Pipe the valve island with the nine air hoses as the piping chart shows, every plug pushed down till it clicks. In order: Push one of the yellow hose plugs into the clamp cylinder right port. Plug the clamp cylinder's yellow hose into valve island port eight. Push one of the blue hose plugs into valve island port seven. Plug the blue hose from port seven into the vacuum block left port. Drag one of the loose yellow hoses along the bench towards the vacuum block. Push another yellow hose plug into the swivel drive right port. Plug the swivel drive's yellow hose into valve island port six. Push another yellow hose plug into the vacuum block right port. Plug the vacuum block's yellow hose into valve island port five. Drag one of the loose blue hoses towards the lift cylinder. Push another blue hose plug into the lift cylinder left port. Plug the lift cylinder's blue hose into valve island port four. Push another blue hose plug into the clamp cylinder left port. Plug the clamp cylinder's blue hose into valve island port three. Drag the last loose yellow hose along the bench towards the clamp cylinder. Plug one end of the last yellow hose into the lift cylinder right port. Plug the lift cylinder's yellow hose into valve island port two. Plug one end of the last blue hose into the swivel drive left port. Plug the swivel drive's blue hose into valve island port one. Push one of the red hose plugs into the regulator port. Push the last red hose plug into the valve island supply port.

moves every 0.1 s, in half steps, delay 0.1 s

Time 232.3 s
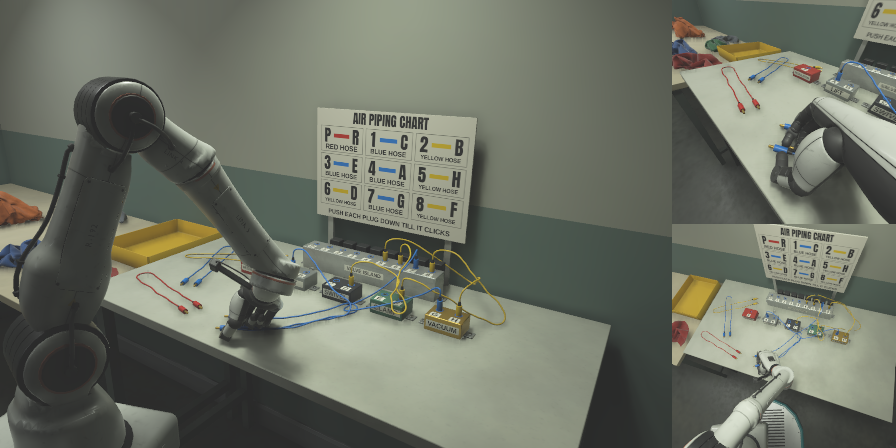C518 R440652514451587504508500600001t526549654i526581656m509562605r486557594l470555585e425519434

Rt498502499i500498499r500500499l500501499
Rt499508496i501493495m500500496r500500496l500501497
Rt501514493i503487492l501500496
Rm500500495r500500496l501501496
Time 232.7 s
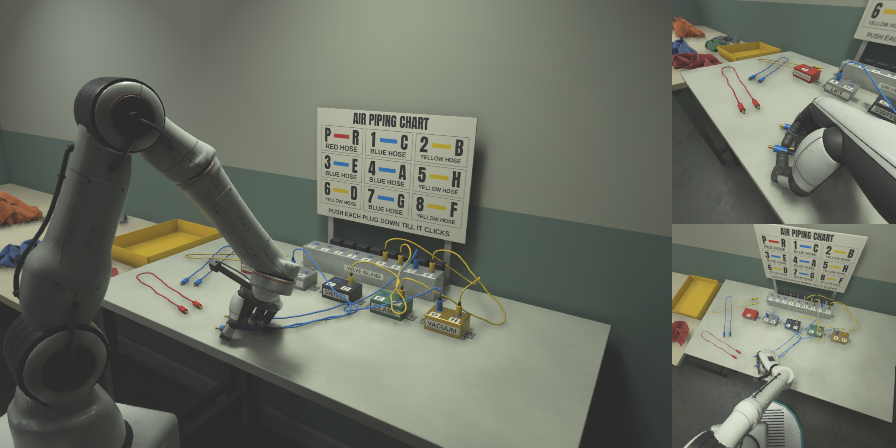C518 R440652514451587504508500600000t526550653i526580655m509562604r486557593l470556584e425519434

Rt500514495i502487494m500500495r500500496l501501496
Ri502487494r500500496l501501496
Rm500500496r500501496l500501497
Rm500500496r500501496l500501497
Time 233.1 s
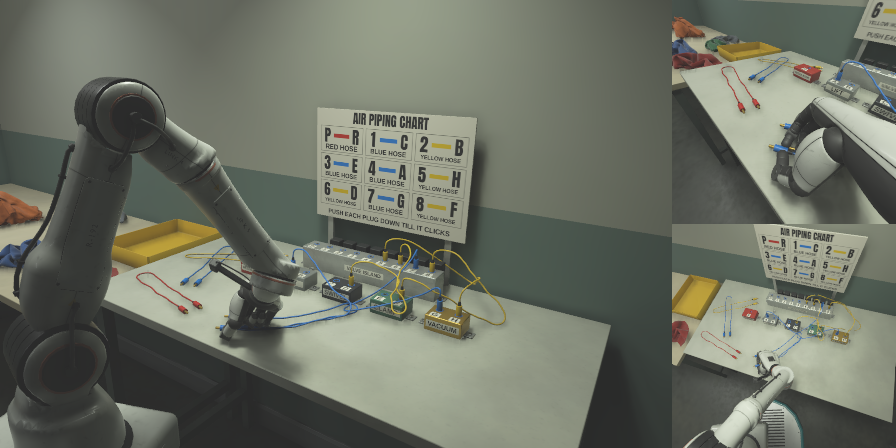C518 R440652514451587504508500600000t526551653i526579655m509562597r486557587l470557578e425519434

hold
R497502500m500500496r499501496l500501497
R497494500
R497484500t501515493i502485492m500501497r499501497l500501498
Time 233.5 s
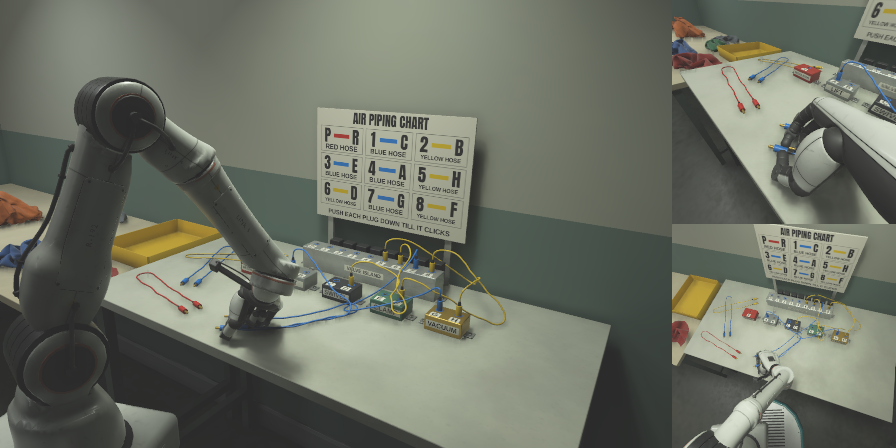C518 R440652514451587504508500600000t526551653i527579655m509562593r486558583l470558575e425519434

R499472498t501513494i502487494m500502498r500502498l500501498
R500468497t500509496i501491496m500502498
R499468498t500506497i501494497r500502499
R500474500r499502499
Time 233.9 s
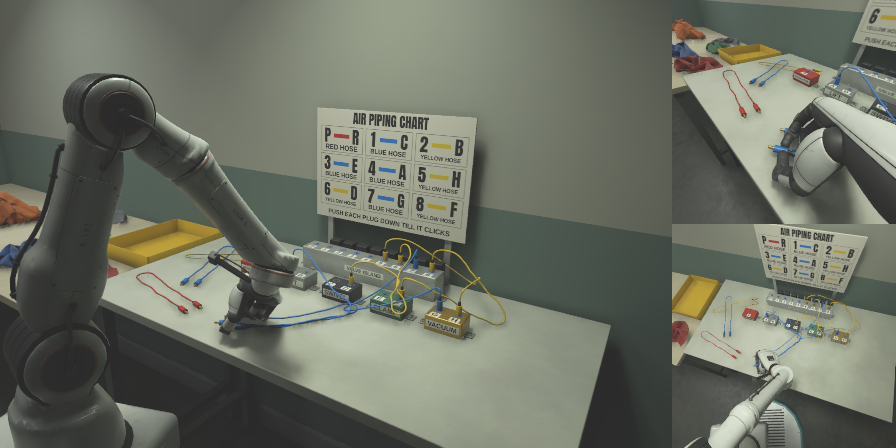C518 R440648514451587504508500600000t525551654i527579656m509564589r486560580l469560572e422517431

R500484500t501508497i502492496
Rt500507498i501493497
Rt501507497
R499500498
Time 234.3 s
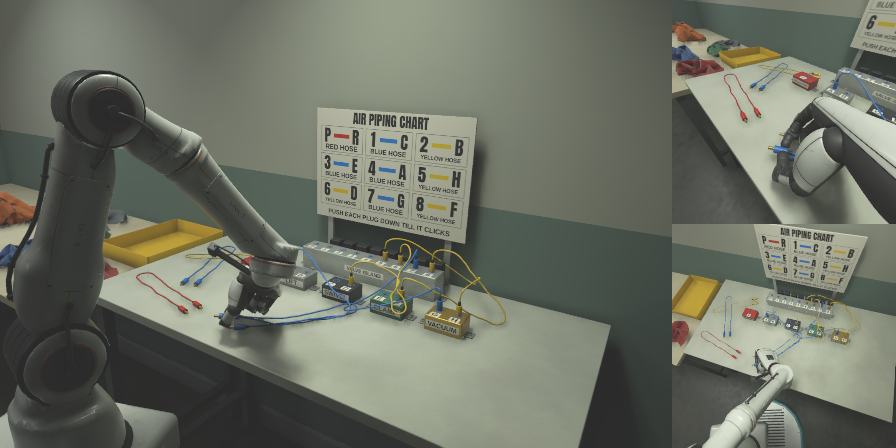C518 R440644514451587504508500600000t524551654i526579656m509564589r485561579l469560572e420517429

hold
hold
hold
R509490480502506499500
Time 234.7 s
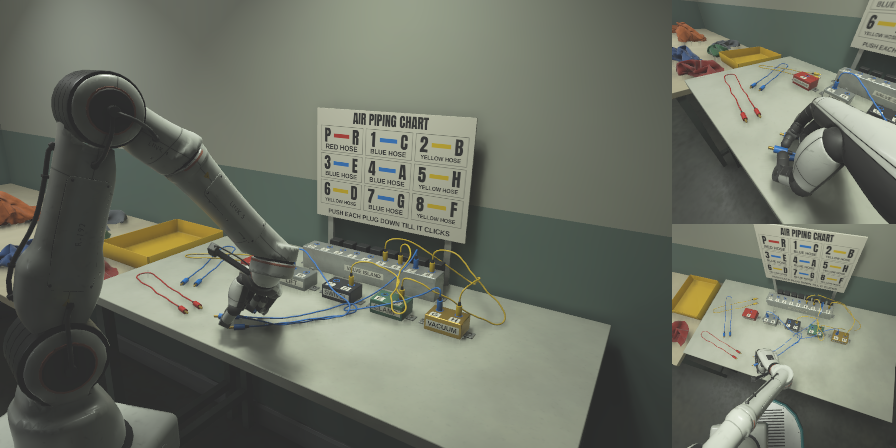C518 R440644514450587504508500600000t525551654i526579657m509564589r485561579l469560572e420517429

R521476457503514497500
R539454434506524492500
R552438421507528486500t501509496i502492495
R560426428510528481500t501510496i502490495
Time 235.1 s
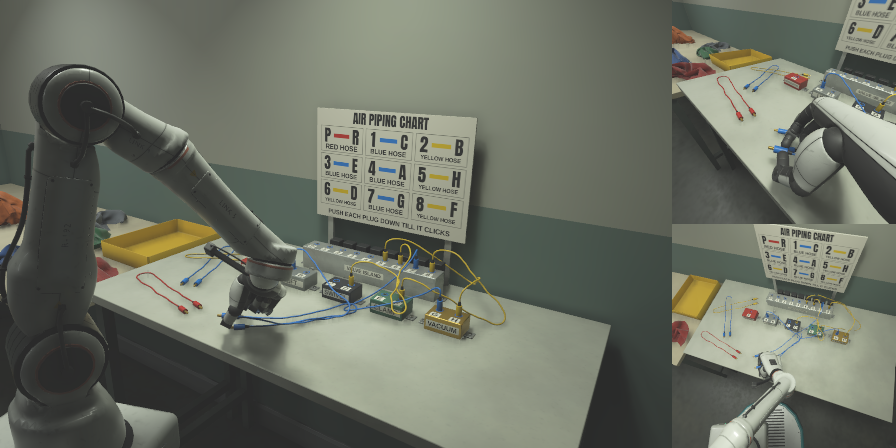C518 R445639506453588512519496598000t525551654i526579657m509564589r485561579l469560572e413514421

R565420444511524478500t501512495i502489494
R570418456510520474500t501513494i502487493
R575418465508518472500t502515493i503486492
R579422486507510468500i503485492
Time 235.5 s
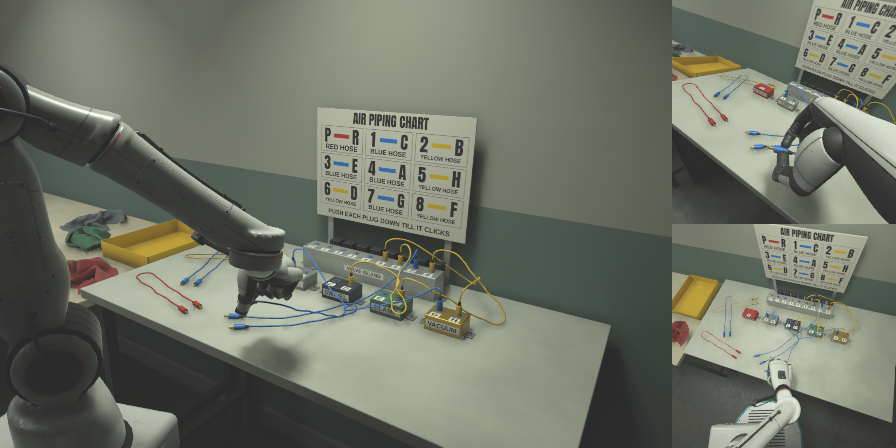C518 R462620493475592530537481591000t524551654i526578656m509564589r485561579l469560572e389514407

R587426514506500464500t502516492
R584442558505488462500
R574460597505478465500
R564476626503472466500
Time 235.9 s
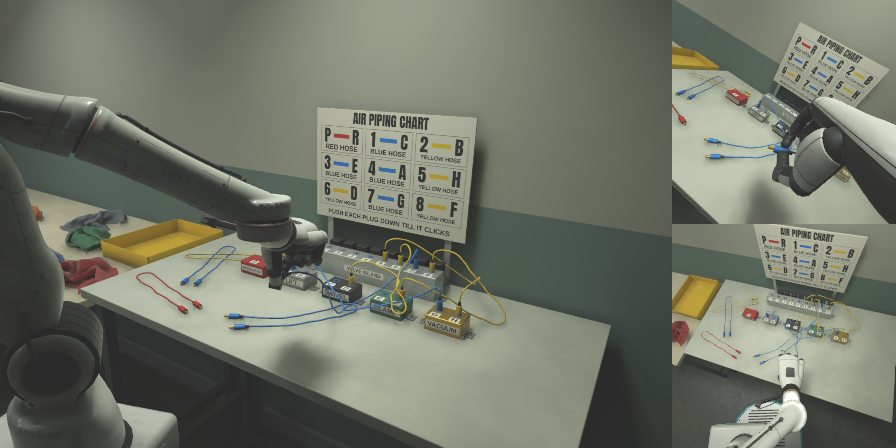C518 R478608497496594534531469590000t525551654i526578656m509564589r485561579l469560572e391514407

R556484638505470465500
R550488640508472465500
R548490634509476467500
R546492625510480466500
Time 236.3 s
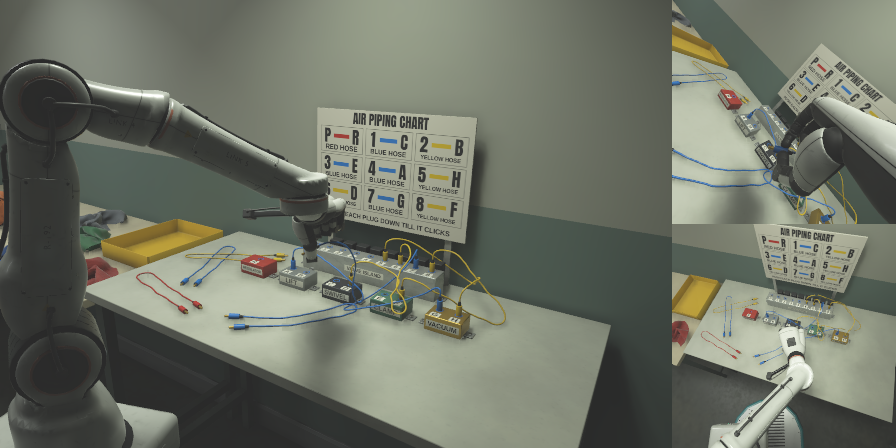C518 R492604526511593536502464593000t525551654i526578656m509564589r485561579l469560572e411514419

R545494621511484463500
R541498613509486464500
R541500606510486466500
R541502601510488466500
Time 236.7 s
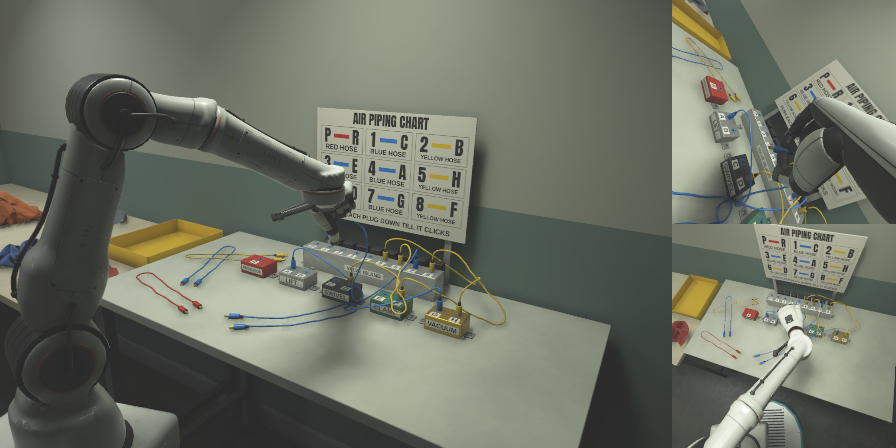C518 R503603552527587542480463591000t525551654i526578656m509564589r485561579l469560572e425518432

R538504593509490467500
R534504586508492465500
R535508580506494466500
R534510573505494468500
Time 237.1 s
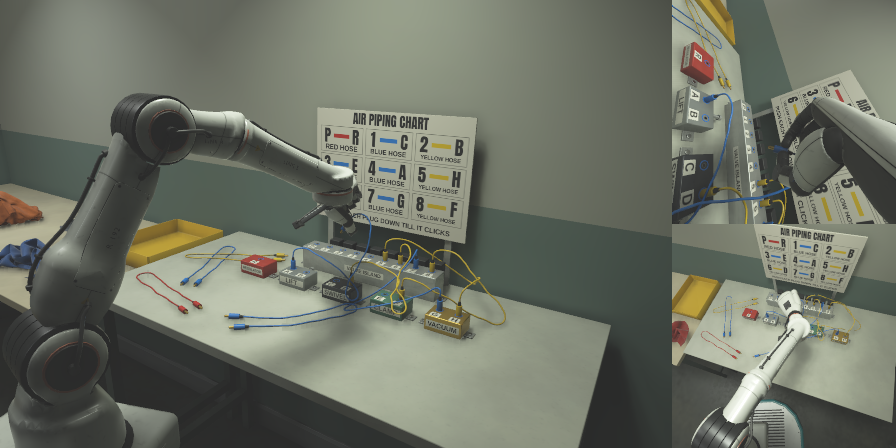C518 R514604575545575548462467587000t525551654i526578656m509564589r485561579l469560572e435528448

R534512570503494466500
R532514564503494466500
R530516558502496467500
R530518553500498469500
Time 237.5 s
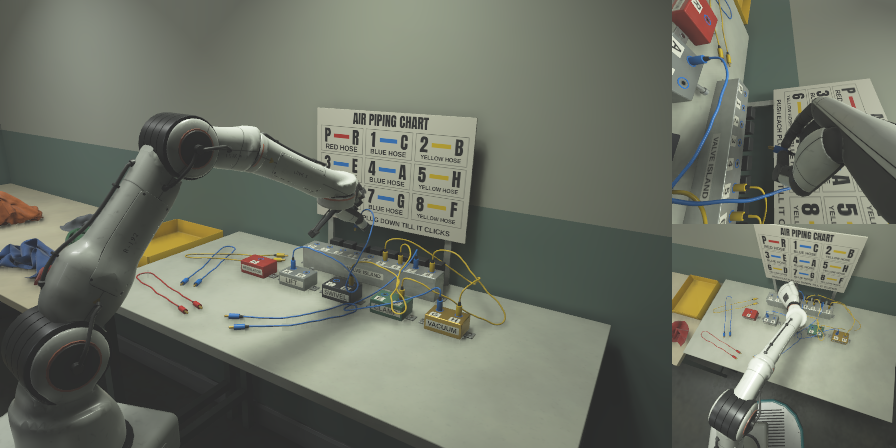C518 R522607590559563551452477585000t525551654i526578656m509564589r485561579l469560572e441536458

R528518550500498469500
R526520544499498470500
R525522537497498471500
R518522519497498477500
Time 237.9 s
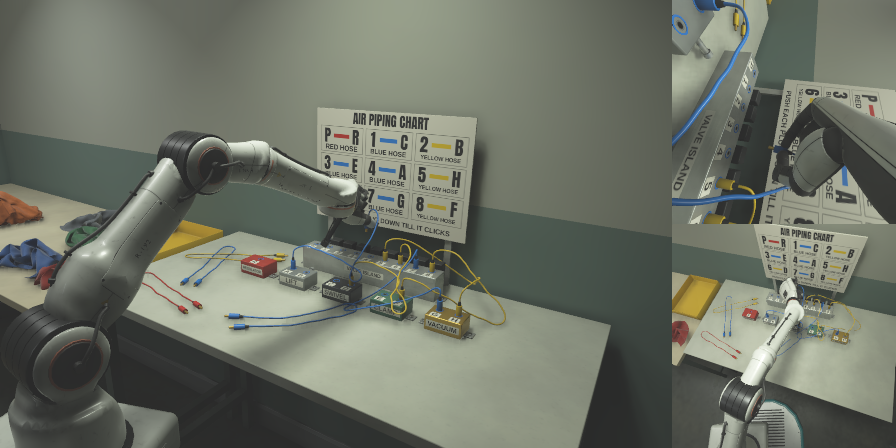C518 R529610599569551550448488584000t525551654i526578656m509564589r485561579l469560572e443542464

R510522497494500484500
R499526470492502494500
R490534456491502502500t501513494i502488494
R491528461493502504500t501508497i502492497m500500499
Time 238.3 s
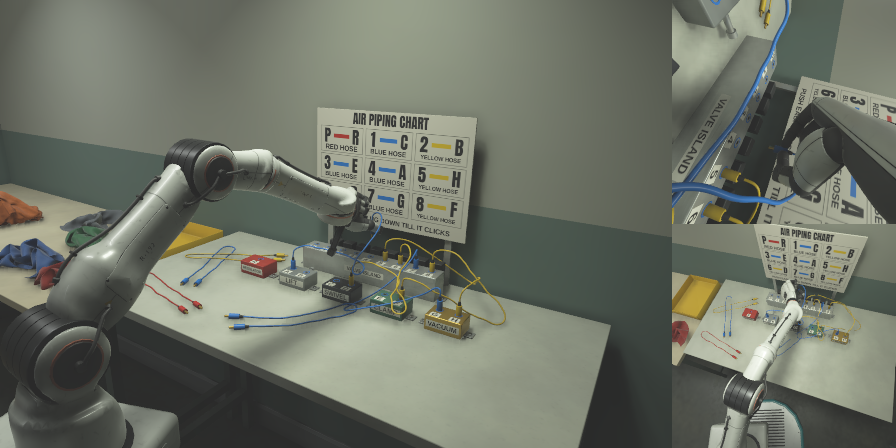C518 R531616600575545548447498585000t525551654i526578656m509564589r485561579l469560572e444544466

R495518478495502504500t501509496i502491496
R497510490t501511495i502489494m499500500
Rt501508497i501493496
Rm500500501
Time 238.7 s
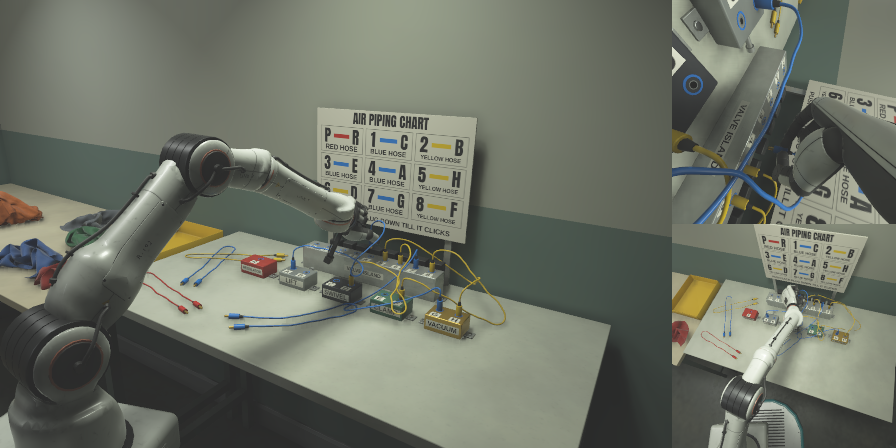C518 R530621594575548546448500585000t525551655i526578657m509564588r485561579l469560572e443542464

hold
hold
hold
hold
R499512498504500502500
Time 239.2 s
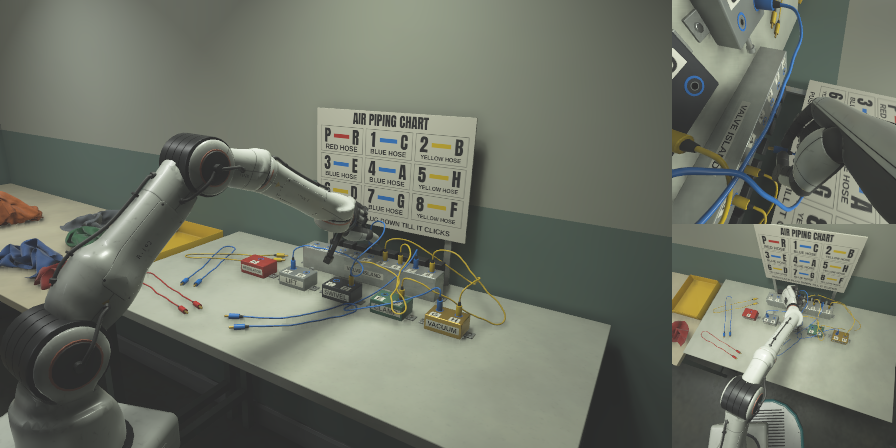C518 R530621594574549546448500585000t525551655i526579657m509564589r485561579l469560572e443542464

R499524498508500504500
R502528499507500502500t501509496i501492496
R502518499
R499514498t501508496
